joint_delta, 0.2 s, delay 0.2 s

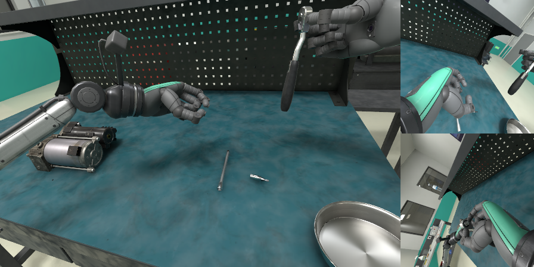R joints 82 16 -19 81 92 -71 68, 627 3 1121, -35 94 4, 91 35 -25, 8, tips 16 29 108, 18 60 109, 6 45 63, -10 43 56, -22 42 51. L joints 73 67 -41 110 95 -41 57, 610 156 972, 8 -87 -48, -100 -7 -3, 12, tips 17 -28 107, 17 -67 108, 6 -43 74, -10 -40 66, -21 -39 59. Torso joints 109. Head 19 13. Camera 234 31 1158, 80 32 -51, 31 -95 -10

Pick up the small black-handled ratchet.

R539466446479478549528492t500512491i505480486m500500501r500500500l501499501 L468494500516532639586500t500500500i500500500m500500500r500500500l500500500 E500500
